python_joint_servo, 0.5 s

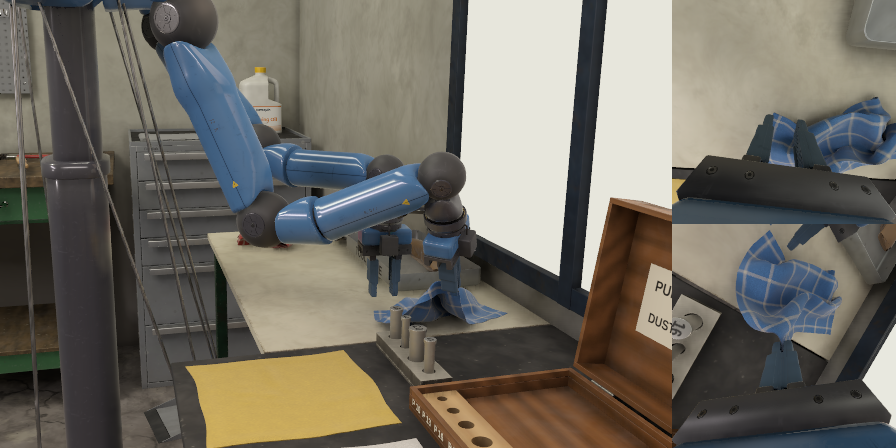R joints 36 18 96 27 -111 19, 505 -408 904, 27 33 -90, 65 63 42, 2. L joints -52 42 50 0 -92 -44, 439 -249 848, 0 0 -100, 99 -11 0, 30. Torso joints 679. Base. Camera -31 -1522 1289, 27 93 -23, 96 -28 1
right.servo_j([0.630, 0.314, 1.680, 0.472, -1.930, 0.337])
right.gripper.move(0.002)
left.servo_j([-0.913, 0.727, 0.881, -0.001, -1.609, -0.766])
left.gripper.move(0.030)
torso.move(0.679)
base.move(0.000, 0.000, 0.000)

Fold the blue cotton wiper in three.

right.servo_j([0.630, 0.315, 1.680, 0.472, -1.929, 0.338])
right.gripper.move(0.000)
left.servo_j([-0.934, 0.731, 0.839, -0.001, -1.570, -0.894])
left.gripper.move(0.027)
